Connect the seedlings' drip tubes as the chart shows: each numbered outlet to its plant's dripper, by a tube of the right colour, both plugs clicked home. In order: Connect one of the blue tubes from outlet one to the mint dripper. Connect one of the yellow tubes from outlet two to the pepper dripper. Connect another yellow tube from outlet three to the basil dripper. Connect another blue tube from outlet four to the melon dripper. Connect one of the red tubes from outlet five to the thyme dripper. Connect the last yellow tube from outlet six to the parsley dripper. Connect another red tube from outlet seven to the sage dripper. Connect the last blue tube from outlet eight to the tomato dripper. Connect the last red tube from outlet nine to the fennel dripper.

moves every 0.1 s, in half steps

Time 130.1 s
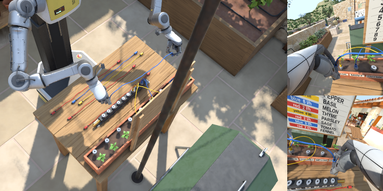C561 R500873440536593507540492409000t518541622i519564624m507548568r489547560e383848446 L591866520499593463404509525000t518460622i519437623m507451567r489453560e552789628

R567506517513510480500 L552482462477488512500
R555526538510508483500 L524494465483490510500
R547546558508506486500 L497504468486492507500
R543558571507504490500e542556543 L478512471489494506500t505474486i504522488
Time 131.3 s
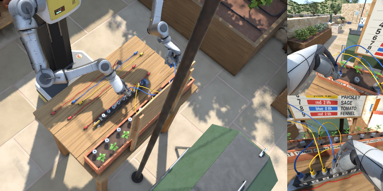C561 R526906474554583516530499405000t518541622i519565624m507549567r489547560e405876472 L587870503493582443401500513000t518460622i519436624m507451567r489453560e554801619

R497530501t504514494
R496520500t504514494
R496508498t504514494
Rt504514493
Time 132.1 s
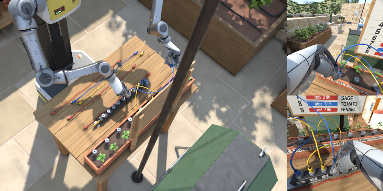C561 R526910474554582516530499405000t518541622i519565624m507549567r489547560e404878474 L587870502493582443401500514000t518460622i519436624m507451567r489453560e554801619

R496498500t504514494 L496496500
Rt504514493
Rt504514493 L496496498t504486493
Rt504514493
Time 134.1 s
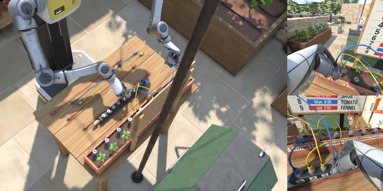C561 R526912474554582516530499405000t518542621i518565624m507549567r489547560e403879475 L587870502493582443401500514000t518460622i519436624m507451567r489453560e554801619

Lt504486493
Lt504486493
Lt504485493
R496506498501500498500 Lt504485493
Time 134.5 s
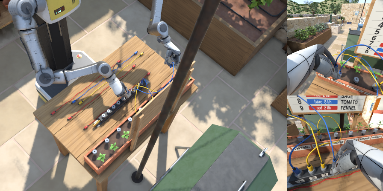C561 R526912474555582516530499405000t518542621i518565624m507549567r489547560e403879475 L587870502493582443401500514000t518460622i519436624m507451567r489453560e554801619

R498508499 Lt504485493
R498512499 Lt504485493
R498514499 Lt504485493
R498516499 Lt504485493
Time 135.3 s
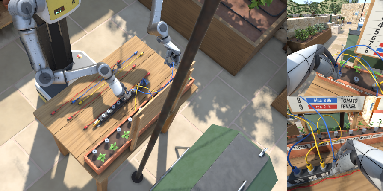C561 R526914474555582516530498405000t518541621i519565623m507549567r489547560e403879475 L586870502493582443401501514000t518460622i519436624m507451567r489453560e554801618

R498514499502500501500t503526487 Lt504485493
Rt503526487 Lt504485493
Rt503526488 Lt504485493i501510496
Rt503527487i506474484 Lt504485493
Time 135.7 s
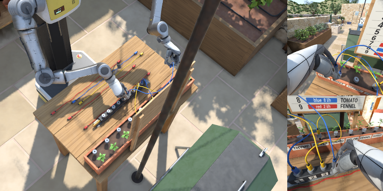C561 R526914474555582517530499405000t518541621i519564623m507549567r489547560e403879475 L586870502493582443401500514000t518460622i519436624m507451567r489453560e554801618

Rt503527487 Lt505485493
Rt503527487 Lt505486493
R497506501t503527487 Lt505486493
R497498501t503527487 Lt505486493
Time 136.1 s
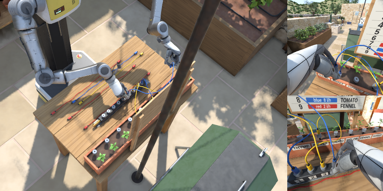C561 R526914474555582517530499405000t518541621i519564623m507549567r489547560e403879475 L587870502493582443401500514000t518460622i519436624m507451567r489453560e554801618

R497494501t503527487 Lt505486493
R497492501t503527486 Lt505486493
R497498501t503527486 Lt505486494
R497504503t503527485 Lt505486494
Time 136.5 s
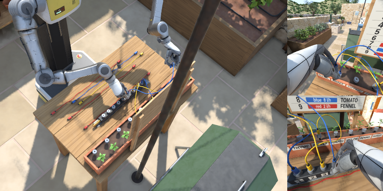C561 R526914474555582517530499405000t518541622i519564623m507549567r489547560e403880475 L587870502493582443401500514000t518460622i519436624m507451567r489453560e554801619

R497506503t503526487i505476486 Lt505486494
Rt503526486 Lt505486493
Rt503527485i505474484 Lt505486493
Rt503527485 Lt505486493
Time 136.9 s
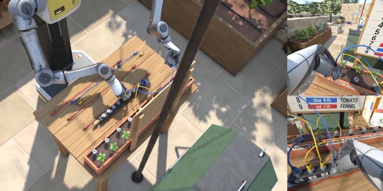C561 R526914474555582517530499405000t518541622i519564623m507549567r489547560e403880475 L587870502493582443401500514000t518460622i519436624m507451567r489453560e554801619

Rt503527486 Lt505486493
Rt504527486 Lt505486494
Rt502522489i503479488 Lt505486494
Rt501509497i501491497 Lt505486494
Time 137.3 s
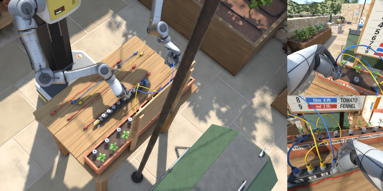C561 R526914474555582517530499405000t518541622i520564623m507549567r489547560e403880475 L587870502493582443401500514000t518460622i519436624m507451567r489453560e554801619

R499504502t500499500i499500500 Lt505486493
Lt505486493
Rt500499500i500501500 Lt505486493
R497504501t500499500 Lt505486493
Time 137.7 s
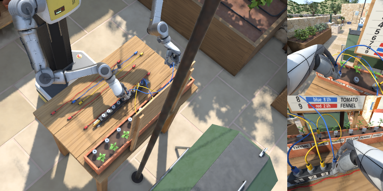C561 R526915474555582517530499405002t518539622i519567624m507549567r489547560e403880475 L587870502493582443401500514000t518460622i519436624m507451567r489453560e554801619

Rt500497500i501502500 Lt505486494
Rt499491500i500506500m500499503r500499503 Lt505486494
Ri499508499m500498507r500497506 Lt505486494
Ri498505500m500498508r500497507 Lt505486493
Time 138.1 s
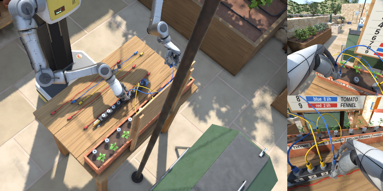C561 R526915474555582517530499405012t517532622i519573623m507548572r489545564e403880475 L587870502493582443401500514000t518460622i519436624m507451567r489453560e554801619

Ri499500500m500499508r500498507 Lt505486493
Rt500499500m500500506r500499505 Lt505486493
Ri500498500 Lt505486493
R498496499m500500502r500500502 Lt505486494
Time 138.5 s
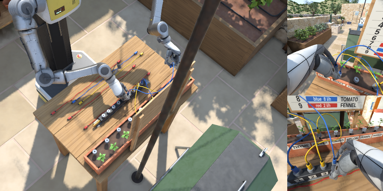C561 R526915474555582517530499405013t516530622i518572623m507547579r489543570e403880475 L587870502493582443401500514000t518460622i519436624m507451567r489453560e554801619

Lt505486494
Lt505486494
R496498500 Lt505486493
Lt505486493
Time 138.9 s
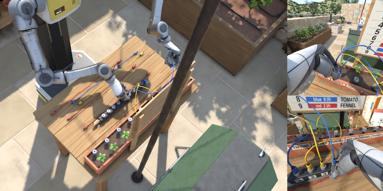C561 R526915474555582517530499405013t516530622i518572623m507547580r489544571e403880475 L587870502493582443401500514000t518460622i519436624m507451567r489453560e554801619

Lt505486493
R497496501 Lt505486493
Lt505486494
R496494498 Lt505486494
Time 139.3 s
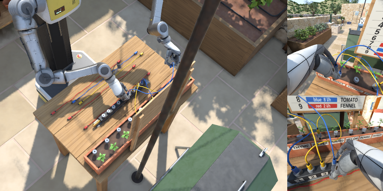C561 R526915474555582517530499405013t516530622i518572623m507547580r489544571e403880475 L587870502493582443401500514000t518460622i519436624m507451567r489453560e554801619

R495492498 Lt505486494
R486480498 Lt505486493
R474464495e485488480 Lt505486493
R461444489e474480469 Lt505486493
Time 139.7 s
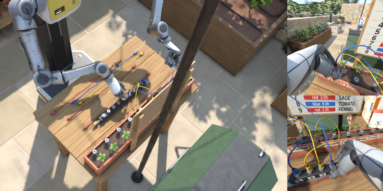C561 R522909473555582517530499405013t516530622i518572623m507547580r489544571e400879473 L587870502492582443401500514000t518460622i519436624m507451567r489453560e554801619

R450428484e468476464 L496496500t505486493
R442420483e465474460 L495496498t505486494
R438416481499500502500e464468458 L490496493t505486494
R441426480497498507500 L476494476500498500500t505486494
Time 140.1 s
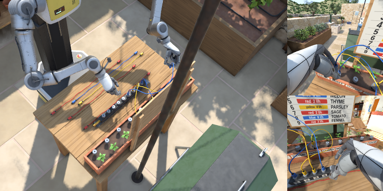C561 R510892469555582516530499405013t516530622i518572623m507547580r489544571e392873465 L585869501493582443401500513000t518460622i519436624m507451567r489453560e554801618

R444440479494496513500 L460492458500496500500t505486493
R443456477490496517500 L444490438502494501500t505486493e495500432
R443468477488494523500 L431488424500494500500t505486493e491498417
R445472476487492525500 L425486417501494498500t505483492i503514494r500501500e486502408
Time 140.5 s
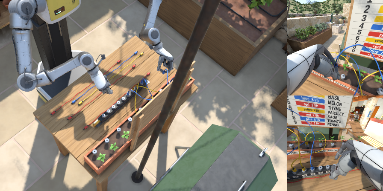C561 R497884464542590511534495406013t516530622i518572623m507547580r489544571e386865457 L573868486494582443400500510000t518460622i519436624m507451567r489453560e553801606

R445472476487494525500 L425486418501494498500t504484493i502512495e480506406
R444472478487494525500 L423484418501494498500t505484493e475504404
R445476480487494525500 L425488418500494500500t504485493e469508403
R446478478487494525500 L428486420500494500500t504484493e463508405
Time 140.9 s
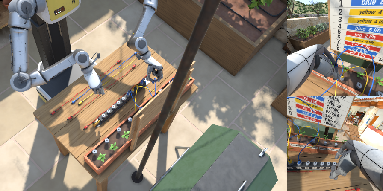C561 R485879458526597503539492408013t516530622i518572623m507547580r489544571e382856450 L557865468497582443400500505000t518460622i519436624m507451567r489454560e548802586

R449482477486494527500 L433492424t505486494i502511496e459504410
R451494476485492528500 L443498431501496498500t505486493
R453508477484492530500 L454508440501496498500t504484493i502512495
R456518476482492531500e490468487 L461512445498496499500t505486493i502511495
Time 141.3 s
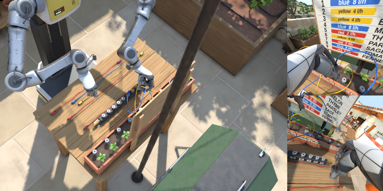C561 R473879452505600492546490412013t516530622i518572623m507547580r489544571e378849446 L546866452499583444400500502000t518459622i518436624m507451567r489454560e540804568

R456526476481492533500 L467518450498496499500t505483492i503514494
R455528478481492533500 L468520453498496499500t505481490i503517492
R455530478481492533500 L468520453t505478489i503519490e455524447
R456530476481492533500 L469518451500496500500t505475487i504522488e449520447
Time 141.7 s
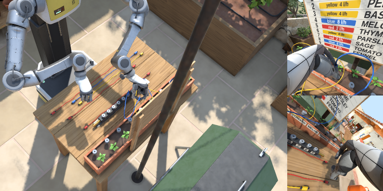C561 R463886446482596477554490416013t516530622i518572623m507547580r489544571e376844445 L539871441500582443400500500000t518459622i521436624m507451567r489454560e531809556

R456530476481492533500 L469518451t506473485i505524486e444526443
R456528476481492533500 L468520453498496499500t506472484i503525485e443532446
R456528476481492533500 L470520454e439528449
R457530479482492531500 L472524459498498499500
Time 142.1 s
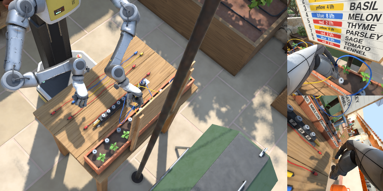C561 R452892439462584462561492421013t516530622i518572623m507547580r489544571e375842444 L532876430502582443400500497000t518459622i519436624m507451567r489454560e519813545

R461528480482492531500 L475526463499498497500
R464526482483492529500 L484538477
R467524485483492528500 L491548490500498500500
R471522487486494527500 L498554499
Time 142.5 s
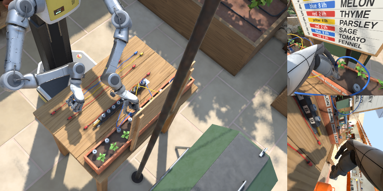C561 R444898434448568449567496426013t516530622i518572623m507547580r489544571e375842444 L529885424503583444400500496000t518459622i519436624m507451567r489454560e509821539

R474518489487494525500 L500554504
R482512492489496519500 L499542506498500499500
R488508497493496512500e510496498 L499526506t505476487i504521489
R494502499495498507500 L498510504t505481490i503515493m500500499r500499499
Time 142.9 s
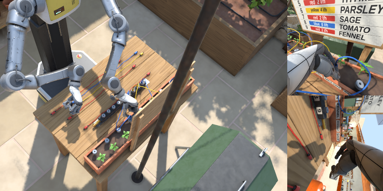C561 R440900431441557443570500428013t516530622i518572623m507547580r489544571e376842444 L529894424503583444400501496000t518459622i519436624m507451567r489454560e505829538

R497498501 Lt504486493i501510496
L500498504t505486494
Lt504486494
Lt505486494m500500501r500500501
